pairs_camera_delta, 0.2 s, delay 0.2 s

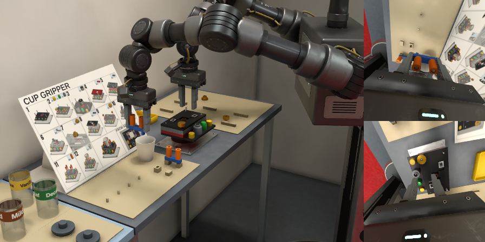R 21 -57 1661, 1 92 38, -85 -20 50, 35. L -133 14 1486, 0 93 38, -85 -20 48, 55. Base. Camera 728, 0 -92 -38

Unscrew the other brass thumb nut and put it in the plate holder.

R: position x=-22 y=+29 z=-23 rotation rx=+0.1 ry=+12.5 rz=+5.6 | L: position x=+0 y=+0 z=+0 grip=-6
